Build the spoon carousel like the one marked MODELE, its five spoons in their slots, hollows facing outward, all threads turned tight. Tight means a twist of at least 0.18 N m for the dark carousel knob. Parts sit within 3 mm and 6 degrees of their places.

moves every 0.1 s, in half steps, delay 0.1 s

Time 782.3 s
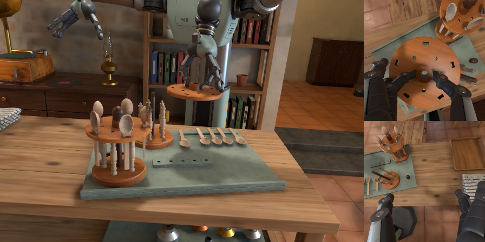C520 R406527527501582443400500498126t500424645i523603629m500574647r477603629e380483636 L506553474484593468410499544027t500523644i523420644m500479646r477421645e585464494

L411498553496530502500e431496495
L417500552496530502500e435500496
L422500548496528502500e440504498
L436504541496524504500e448506501
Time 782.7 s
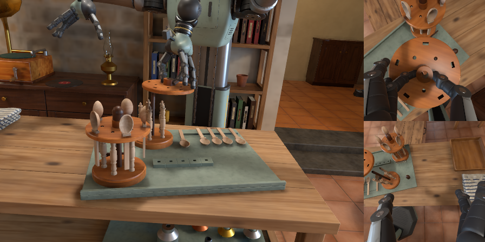C520 R405527527501582443400500498126t500424645i523603629m500574647r477603629e380483636 L484553486474592470424500565027t500523644i523422645m500479647r477421645e570463493

L457514528498516502500
L479520516498508502500
L495512507500504502500
hold
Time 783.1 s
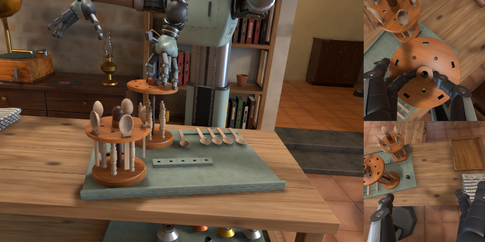C520 R405527527501582443400500498126t500424645i523603629m500574647r477603629e380483636 L477557490471591472430500571027t500523644i523422645m500479647r477421645e564465493

L504498502
hold
hold
hold
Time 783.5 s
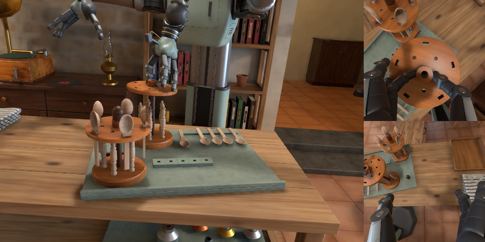C520 R406527527501582443400500498126t500424645i523603629m500574647r477603629e380483636 L477557490470591472430499571027t500523644i523422645m500479647r477421645e565465493

L502498502500500498500
L504498502500500496500
L504500504500500496500
L504500504499500494500
